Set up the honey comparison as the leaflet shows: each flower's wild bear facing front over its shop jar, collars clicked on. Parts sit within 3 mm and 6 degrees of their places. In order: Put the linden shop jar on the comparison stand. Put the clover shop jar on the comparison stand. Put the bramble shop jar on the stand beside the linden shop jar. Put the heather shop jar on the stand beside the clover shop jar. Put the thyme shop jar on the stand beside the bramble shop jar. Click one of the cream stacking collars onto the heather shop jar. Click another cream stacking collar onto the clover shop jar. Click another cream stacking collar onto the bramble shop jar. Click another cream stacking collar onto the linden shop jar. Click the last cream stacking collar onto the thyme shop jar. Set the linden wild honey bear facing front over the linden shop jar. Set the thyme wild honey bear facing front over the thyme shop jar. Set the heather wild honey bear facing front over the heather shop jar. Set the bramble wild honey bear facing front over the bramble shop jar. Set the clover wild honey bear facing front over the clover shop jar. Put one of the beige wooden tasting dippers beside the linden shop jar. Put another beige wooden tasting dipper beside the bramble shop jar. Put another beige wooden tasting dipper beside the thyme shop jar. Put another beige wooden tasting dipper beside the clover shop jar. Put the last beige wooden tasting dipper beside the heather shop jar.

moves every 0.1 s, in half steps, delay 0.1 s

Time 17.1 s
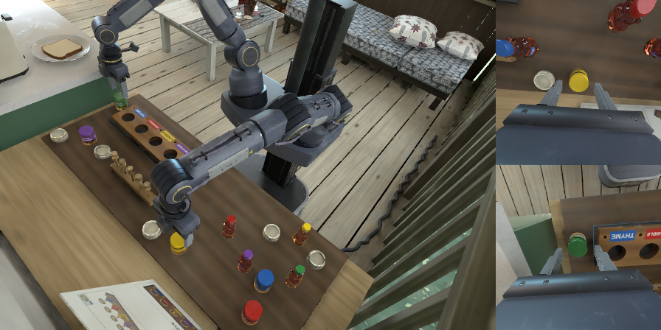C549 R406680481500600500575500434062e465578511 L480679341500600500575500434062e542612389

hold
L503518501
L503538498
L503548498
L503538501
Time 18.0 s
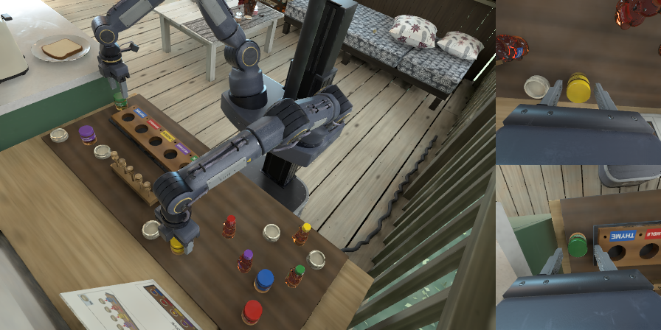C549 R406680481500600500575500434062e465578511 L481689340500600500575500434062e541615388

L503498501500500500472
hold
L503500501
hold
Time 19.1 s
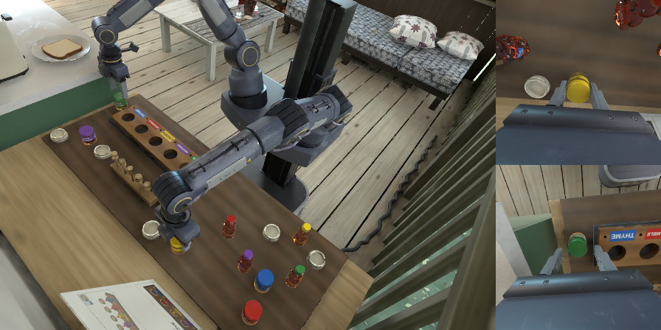C549 R406680481500600500575500434062e465578511 L481688340500600500575500434043e541615388

L499404510
L492394530
L482402558
L470430590
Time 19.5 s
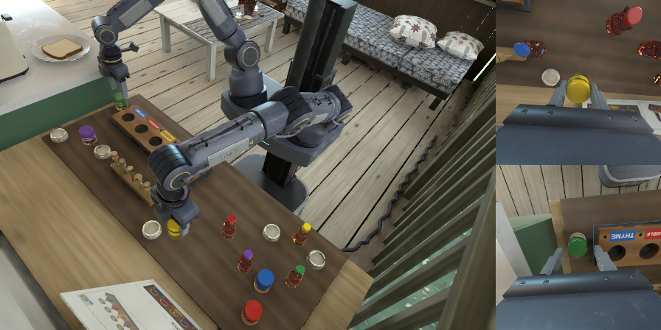C549 R406680481500600500575500434062e465578511 L479669344500600500575500434043e542609391

L461458614
L457484628
L456494630
L457498628
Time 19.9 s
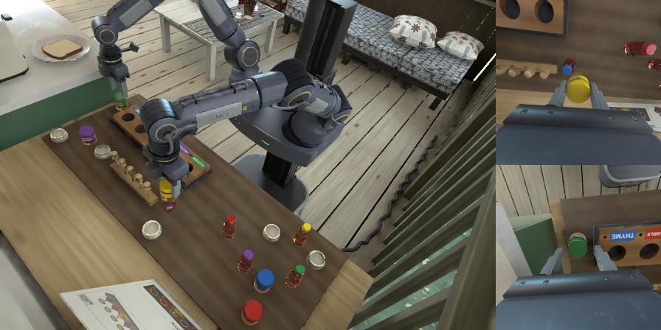C549 R406680481500600500575500434062e465578511 L471661367501600500575499434043e541597401

L456498630
L459498627
L458498629e474494547
L456500630
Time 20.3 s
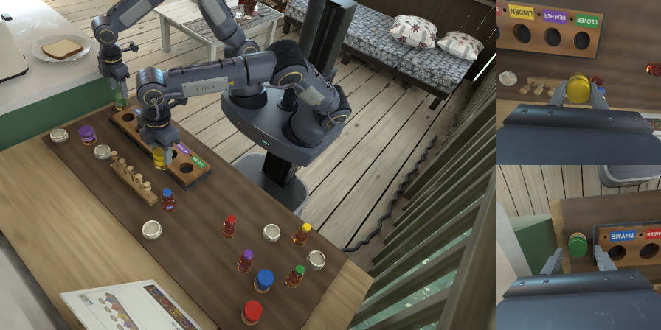C549 R406680481500600500575500434062e465578511 L461661394500600500575500434043e537592412

L457506628
L456526626
L460550621
L470568593
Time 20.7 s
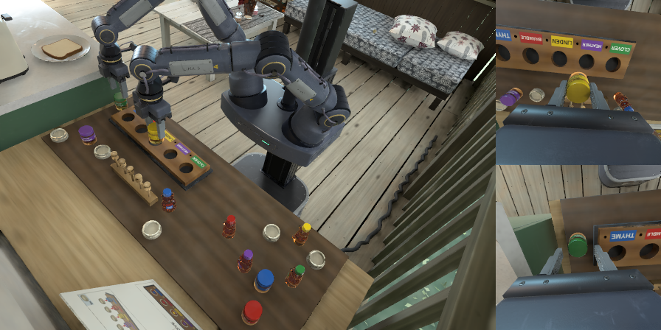C549 R406680481500600500575500434062e465578511 L452665420501600500575499434043e530593423

L480574566
L491556533
L499532514
L501510502
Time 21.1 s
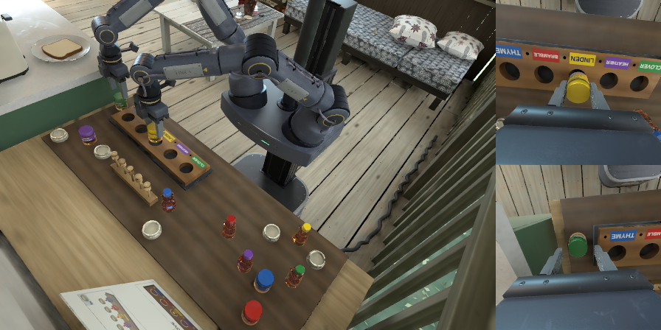C549 R406680481500600500575500434062e465578511 L448679432501600500575500434043e524599430

L503504501
hold
hold
hold
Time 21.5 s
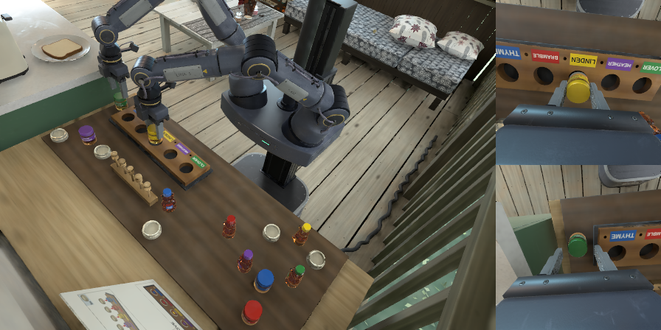C549 R406680481500600500575500434062e465578511 L448680432500600500575500434043e523599430

hold
R502502499
R502508499 L502498499
R500510500 L502500499
R500510500
R500510500 L503500501
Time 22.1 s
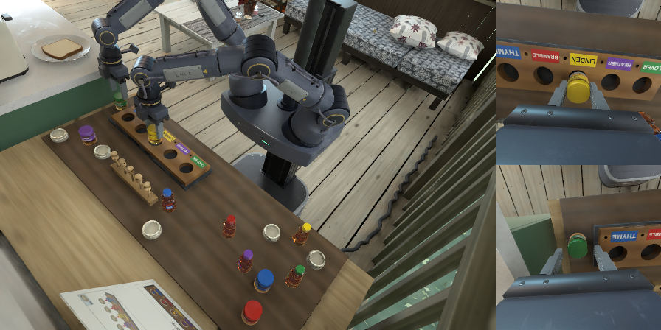C549 R406681481500600500575500434062e464579511 L448680432500600500575500434043e523599430

R502510499
R503510501 L503500501
R502510499
R500510500 L503500501
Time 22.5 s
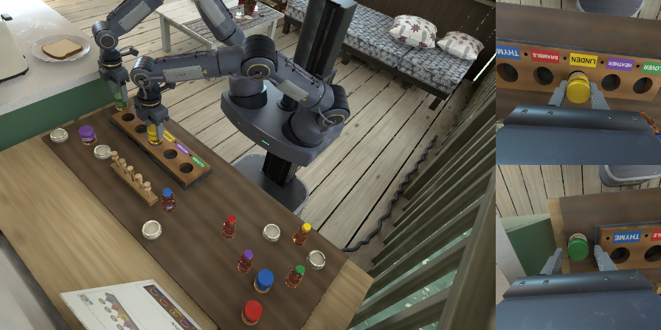C549 R405683481500600500575500434062e463580510 L448680432500600500575500434043e523600430

R500510500 L503504501
R503508501 L503508501
R503508501 L502508499
R503510501 L502506499
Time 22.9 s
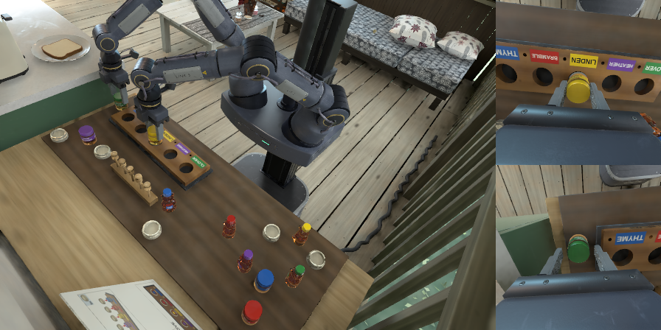C549 R405686481500600500575500434062e462581509 L448682432500600500575500434043e523600430

R503510501 L502508499
R503510501 L503508501
R502508499 L503508501
R502506499 L503508501
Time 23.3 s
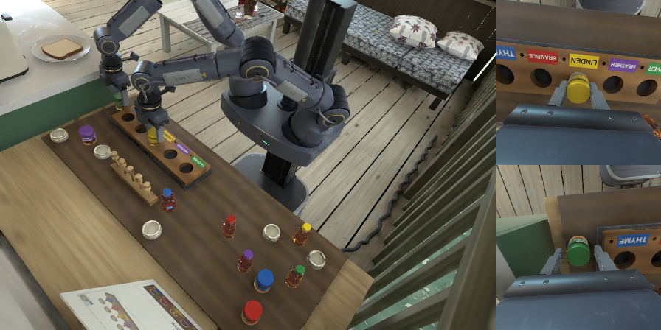C549 R405689481500600500575500434062e461582509 L447684432500600500575500434043e522601430

R503504501500500500472 L503510501
R503502501 L503506501
L503504501500500500512
hold
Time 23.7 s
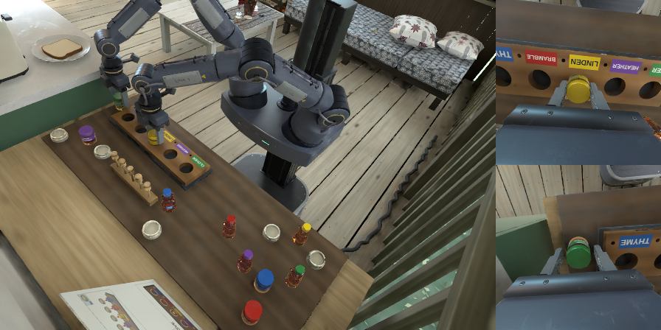C549 R405690481500600500575500434061e460582509 L447686432500600500575500434043e522602430

hold
hold
hold
hold
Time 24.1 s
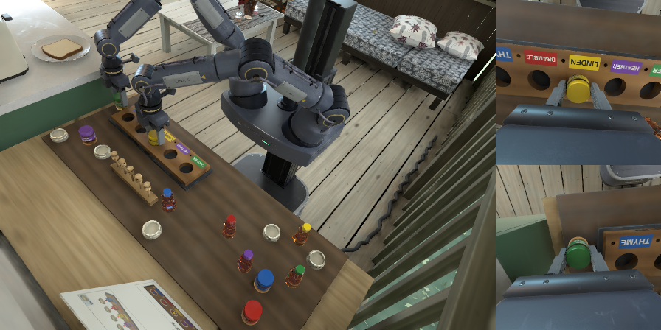C549 R405690481500600500575500434043e460582508 L447686432501600500575500434055e522602430

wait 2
L503482501
R502496499 L503462501500500500507
R502480499 L503438498
R505458497 L508430491
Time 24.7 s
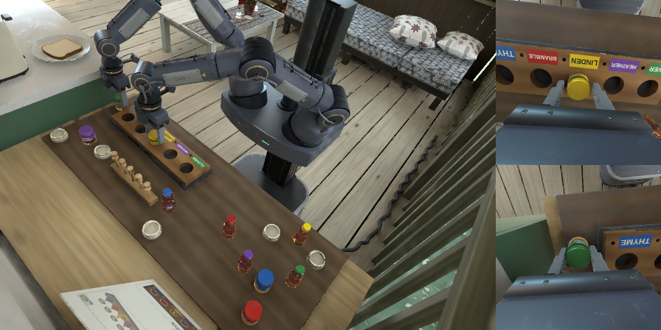C549 R405690481500600500575500434043e460582508 L447683432501600500575500434055e522601430

R519428485 L523448468498500501500
R534410467 L538478442497500502500
R557416443 L557496410497500504500
R578438422 L569498390497500504500
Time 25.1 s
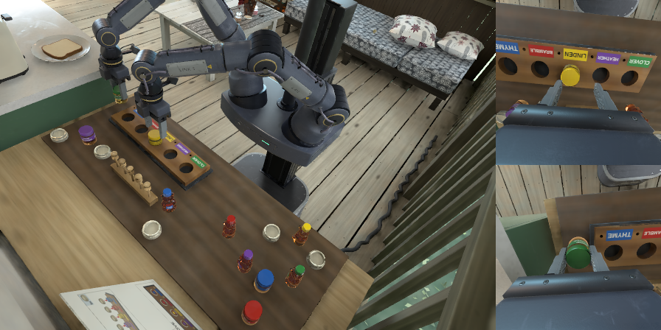C549 R407680479500600500575500434043e466577510 L450673428500600499575499434062e527594428

R590468408 L576498379496500505500
R590488408 L575500380495500503500
R592498407 L576498379495500503500
R592498407 L576498379495500503500
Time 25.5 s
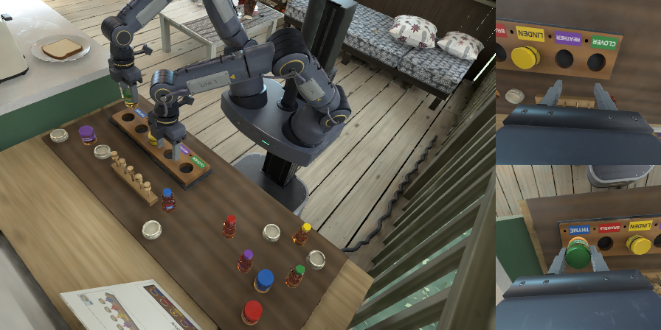C549 R424670460500600500575500434043e474572508 L465673403497600497575500434062e540587416

R592498407 L576498382e559492446
R590498408 L574500383498500504500
R590498408 L574498383496500505500
R592496407 L576498379495498503500
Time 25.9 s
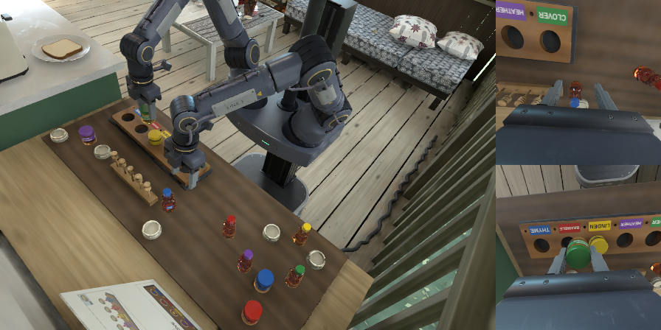C549 R443670441500600500575500434043e477572500 L480673378495600494575500434062e552584405

R589498409 L574498383495498503500
R589500409 L572498384495500503500
R589504409 L572498384495500503500
R584510413 L574498383496500505500
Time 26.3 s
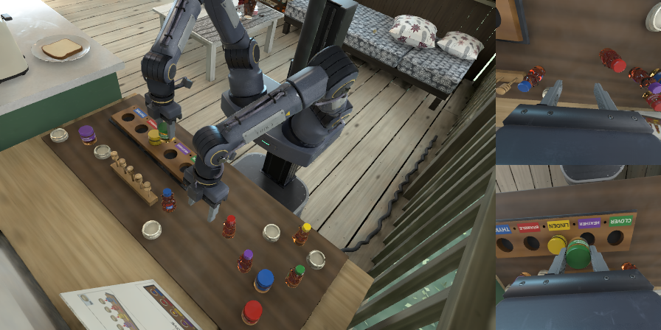C549 R459670424500600500575500434043e482573487 L494673356492599491575500434062e562585397

R571530430 L573498381496500505500
R549548452 L572498384495500503500
R526546474 L573500381495500503500
R508530491 L574502383495500503500
